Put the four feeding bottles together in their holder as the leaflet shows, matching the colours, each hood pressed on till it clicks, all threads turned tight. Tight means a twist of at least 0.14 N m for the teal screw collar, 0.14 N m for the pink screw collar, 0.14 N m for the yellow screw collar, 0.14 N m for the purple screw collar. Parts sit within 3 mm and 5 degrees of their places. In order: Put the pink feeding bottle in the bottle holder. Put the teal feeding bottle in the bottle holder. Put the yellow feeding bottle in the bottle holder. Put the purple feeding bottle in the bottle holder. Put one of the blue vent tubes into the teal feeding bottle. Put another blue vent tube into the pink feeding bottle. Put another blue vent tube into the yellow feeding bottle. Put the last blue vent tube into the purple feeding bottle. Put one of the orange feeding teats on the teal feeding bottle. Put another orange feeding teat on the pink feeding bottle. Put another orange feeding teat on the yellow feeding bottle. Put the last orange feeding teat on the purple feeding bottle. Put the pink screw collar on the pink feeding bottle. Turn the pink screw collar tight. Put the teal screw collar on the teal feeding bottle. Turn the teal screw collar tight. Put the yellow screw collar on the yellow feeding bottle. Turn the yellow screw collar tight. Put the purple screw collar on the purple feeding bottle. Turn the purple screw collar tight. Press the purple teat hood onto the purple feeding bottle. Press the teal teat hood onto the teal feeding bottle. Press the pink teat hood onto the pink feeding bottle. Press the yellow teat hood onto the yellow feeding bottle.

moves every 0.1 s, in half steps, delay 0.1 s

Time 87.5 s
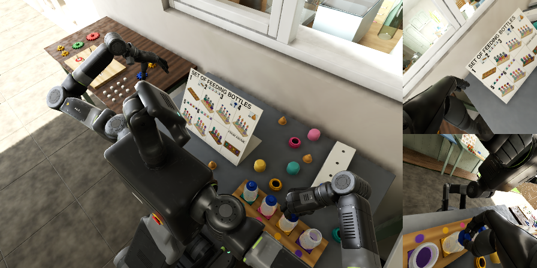C554 R556701309499600501400499504009t515535624i523561625m506558625r490543556l478541551e560653239 L429669461500600500411501453096t515512623i521394624m504394625r487393622l472396602e347653413

R502512501
R502512501
R502512501
hold
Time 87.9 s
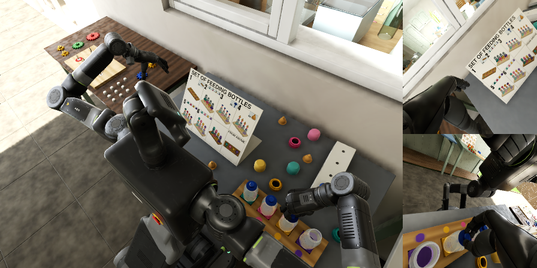C554 R556703309499600501400499504009t515535624i523561625m506558625r490543556l478541551e560653239 L429669461500600500411501453096t515512623i521394624m504394625r487393622l472396602e347653413

hold
Rt501513496i499493498m500495498
Rt500506498i500497499m500498499
Rt500499500i500501500m500501500
hold
Rt500498500i500502500m500502500
Rt500498500i500502500m500502500
Rt500496500i500504500m500504500
Rt500489500i500509500m500510500r500498504l500500503
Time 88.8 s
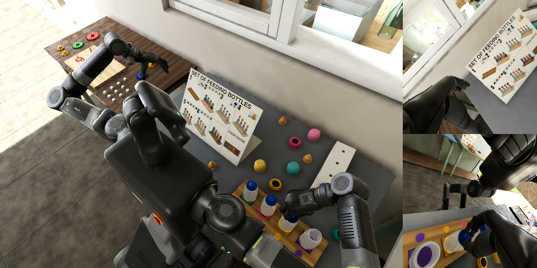C554 R556703309499600501400499504015t515532624i524564625m506561625r490543556l478541551e560653239 L429669461500600500411501453096t515512623i521394624m504394625r487393622l472396602e347653413

Rt500486500i500509500m500511500r500499504l500499503
R502486501t500491500i500505500r500498507l501498506
R504466505t500497500r500500504l500499504
R531464526t500501500r500500503l500500503
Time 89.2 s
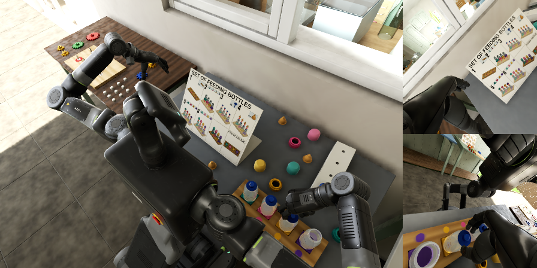C554 R556701309499600501400499504037t515520624i524572625m506572625r490541562l479540555e560653239 L429669461500600500411500453096t515512623i521394624m504394625r487393622l472396602e347653413

R567478553r500500502l500500502
R596502575498500499500r500500502e561498584
R606522585e560494599
R611532588r500499502l500500501
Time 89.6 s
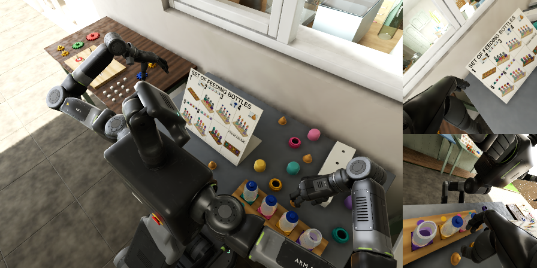C554 R567697317499600501400499504036t515521624i524572625m506572625r490541564l478540558e567653249 L429669461501600500412501453096t515512623i521394624m504394625r487393622l472396602e347653413

R609536587
R603542582
R594548574
R565554552l501499501
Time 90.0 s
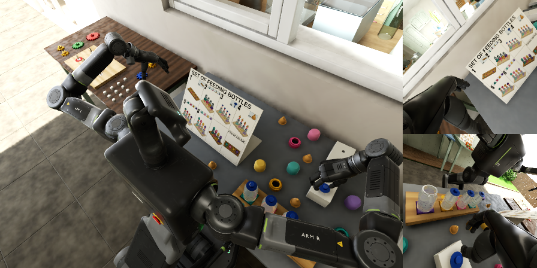C554 R591705335499600500400499505036t515521624i524572625m506572625r490540566l478540559e578654271 L429669461500600500411500453096t515512623i521394624m504394625r487393622l472396602e347653413

R534554525e506508542
R511542506
hold
hold
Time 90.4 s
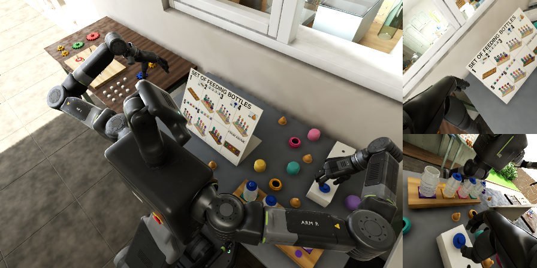C554 R597713341499600500400499505036t515521624i524572625m506572625r490540566l479539560e580657282 L429669461500600500411500453096t515512623i521394624m504394625r487393622l472396602e347653413

hold
hold
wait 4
R499516497t500505500i500496500m500496500
R499532497m500495500
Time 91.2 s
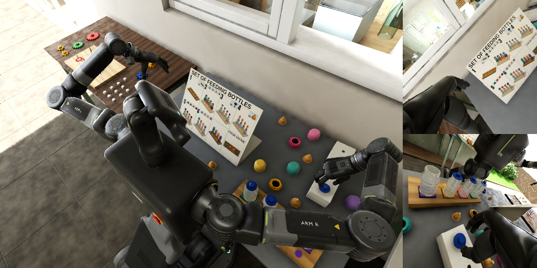C554 R597713340500600500400500504036t515521624i524572625m506572625r490540566l479539560e580657282 L429669461500600500411500453096t515512623i521394624m504394625r487393622l472396602e347653413

R499540497t500505500i500496500m500495500
R501534498t500505500i500496500m500495500
R500522500t500504500i500496500m500495500
R502510501t500504500i500496500m500495500
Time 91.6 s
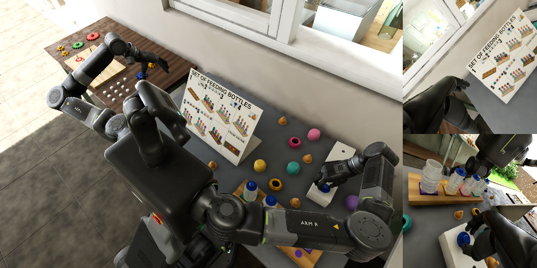C554 R597719340500600500400500504025t515527624i524567625m506566625r490540566l479539560e580659282 L429669461500600500411500453096t515512623i521394624m504394625r487393622l472396602e347653413

Rt500504500i500495500m500495500
Rt500504500i500495500m500495500
Rt500504500i500495500m500495500
Rt500500499i500495500m500497500
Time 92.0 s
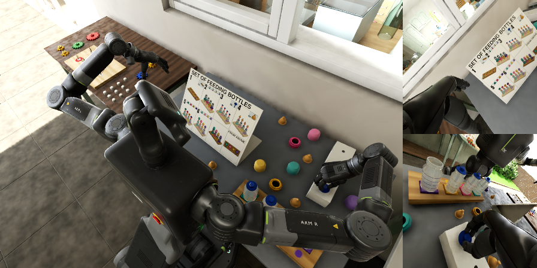C554 R597720340500600500400500505014t515532625i524561625m506560626r490540566l479539560e580660282 L429669461500600500411500453096t515512623i521394624m504394625r487393622l472396602e347653413

Rt500503499i500499500m500499499
Rt501509498i499498499m500497498r500500498l500501499
Rt501515496i499496498m500495497r500500497l500500497
Rt501513496l501500497
